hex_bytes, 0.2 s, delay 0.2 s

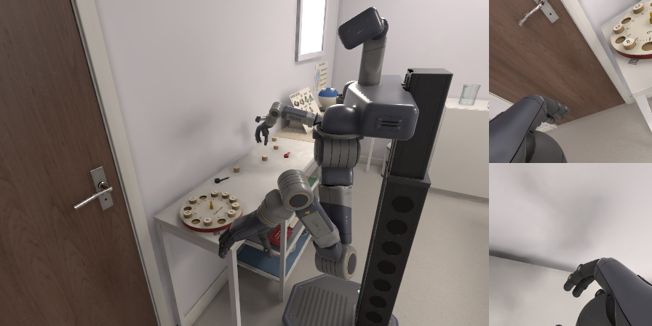R 85 544 1461, 1 100 -1, -53 1 85, 46, tips 15 16 124, 24 77 125, 6 77 125, -10 40 66, -21 39 59. L -11 500 530, 0 100 0, 97 0 -23, 96, tips 15 12 123, 21 -106 124, 4 -106 125, -13 -107 122, -28 -104 102. Base. Camera 1430, -2 42 91, 100 4 0

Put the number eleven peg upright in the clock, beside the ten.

5F692D8087F87F2819847800800800800800800800800800800800800800800800800800800800800800000800800800800800800800800800800800800800800800800800800
